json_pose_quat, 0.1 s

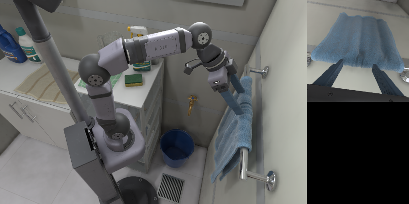R 454 -199 1443, 45 -46 -77, 71 70 0, 89. Camera 4 -448 1950, 28 57 -77, 89 -45 -1
{"arm": {"position": [0.454, -0.199, 1.443], "rotation": [0.315, 0.361, 0.868, -0.132], "gripper": 0.089}}

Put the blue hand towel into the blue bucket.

{"arm": {"position": [0.459, -0.205, 1.433]}}
